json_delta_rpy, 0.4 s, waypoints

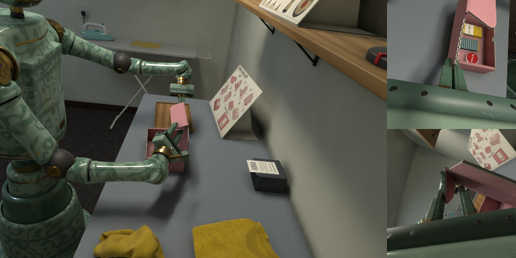R 592 -91 189, 38 89 26, 57 0 -82, 28. L 627 156 151, -1 -74 -67, -100 0 1, 2. Base. Camera 508 -962 695, 14 86 -49, 99 -10 11

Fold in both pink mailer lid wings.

{"right": {"position": {"x": -6.9, "y": -7.2, "z": 20.0}, "rotation": {"roll": 0.0, "pitch": 26.8, "yaw": -0.3}}, "left": {"position": {"x": -0.3, "y": -0.8, "z": 0.2}, "rotation": {"roll": -0.3, "pitch": 0.1, "yaw": -0.1}, "grip": 0.00}, "base": {"forward": -0.2, "left": 0.0, "turn_left": 0.0}}
